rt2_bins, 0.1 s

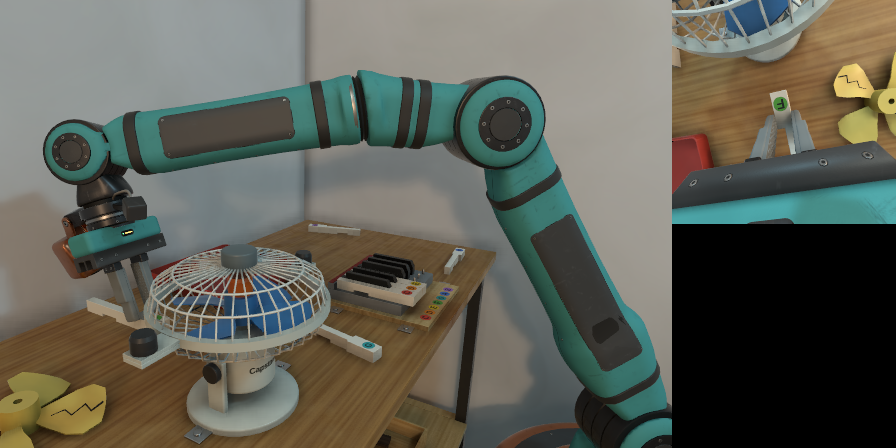R 784 334 83, -34 6 -94, 17 99 0, 21. Camera 344 803 373, 30 -91 -27, -95 -32 2

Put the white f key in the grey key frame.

0 126 123 146 128 128 128 255
